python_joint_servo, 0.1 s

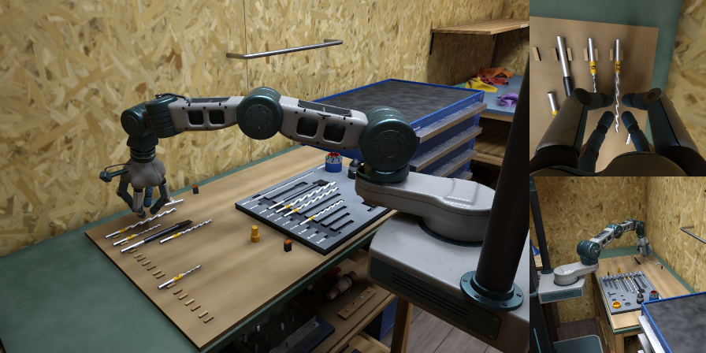R joints -15 -24 71 31 19 65 66, 718 373 67, 24 2 -97, 69 -71 16, 26, tips 0 -23 157, 23 0 157, 0 22 158, -22 0 158. Torso joints 580. Base. Camera -178 757 567, 67 -62 -42, -69 -73 -3
arm.servo_j([-0.266, -0.420, 1.233, 0.548, 0.334, 1.141, 1.148])
arm.gripper.move(0.026)
arm.move_thumb(0.000, -0.023, 0.157)
arm.move_index(0.023, 0.000, 0.157)
arm.move_middle(0.000, 0.022, 0.158)
arm.move_ring(-0.022, 0.000, 0.158)
torso.move(0.580)
base.move(0.000, 0.000, 0.000)

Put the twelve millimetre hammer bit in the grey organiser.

arm.servo_j([-0.284, -0.389, 1.274, 0.529, 0.321, 1.121, 1.166])
arm.gripper.move(0.027)
arm.move_thumb(0.000, -0.023, 0.158)
arm.move_middle(0.000, 0.022, 0.157)
